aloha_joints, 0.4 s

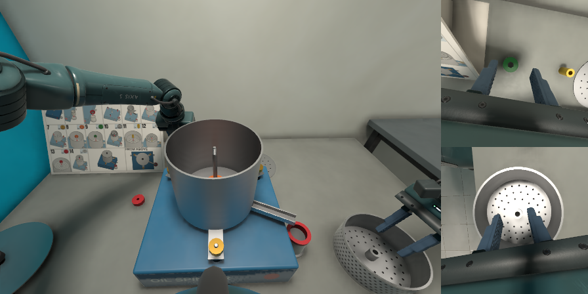R joints 82 101 -91 118 -69 79 -87, 284 -386 97, -7 40 -92, 99 17 0, 41. L joints 108 15 -127 67 -75 53 44, 646 117 122, 37 -2 -93, -8 -100 0, 54. Torso joints 274. Base. Head -2 38. Camera 116 -3 494, 79 -3 -62, -3 -100 0
[1.891, 0.261, -2.224, 1.171, -1.310, 0.922, 0.763, 0.49, 1.425, 1.767, -1.588, 2.064, -1.202, 1.377, -1.512, 0.37, 0.274, 0.000, 0.000, 0.000, -0.034, 0.665]

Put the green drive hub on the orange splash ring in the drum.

[1.742, 0.207, -2.202, 1.096, -1.477, 0.939, 1.086, 0.49, 1.425, 1.768, -1.588, 2.063, -1.202, 1.377, -1.513, 0.37, 0.274, 0.000, 0.000, 0.000, -0.033, 0.665]
